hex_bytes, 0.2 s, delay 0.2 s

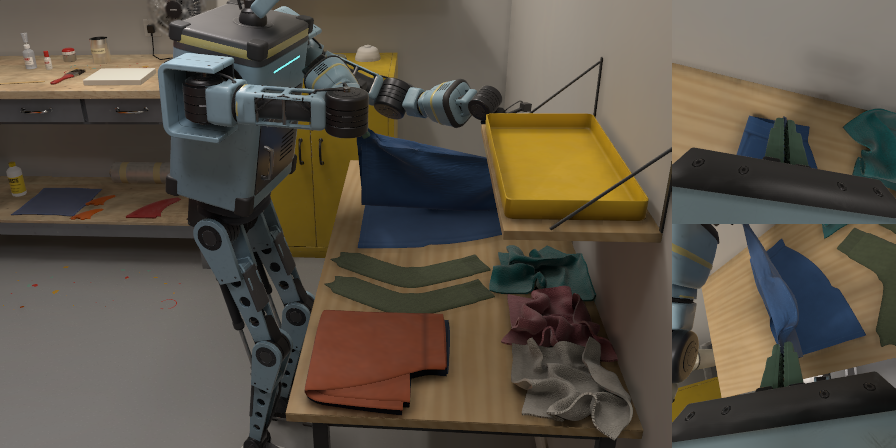R 56 645 1844, 55 83 11, -22 26 -94, 3. L 489 750 1842, 55 83 -2, -9 3 -100, 3. Base. Camera 1717, -2 45 89, 100 4 0

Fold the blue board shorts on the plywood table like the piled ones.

8207447CC89E86D78AFFF8227AB7C47D77B97F3F40800800800
